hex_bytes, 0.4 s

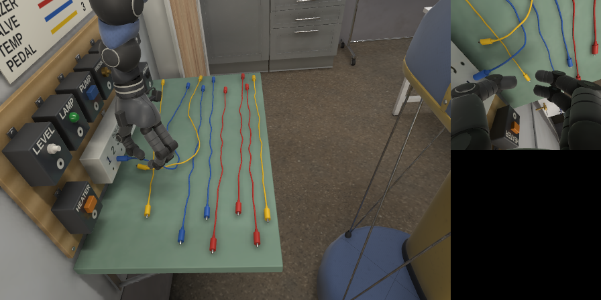R -233 486 510, -3 99 -14, 86 -5 -50, 30, tips 0 -27 159, 15 25 160, -15 25 160. Base. Camera 1410, -6 67 74, 100 9 0

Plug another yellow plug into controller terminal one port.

7368968E97C984243ECDA800800800800800800800800800800800800
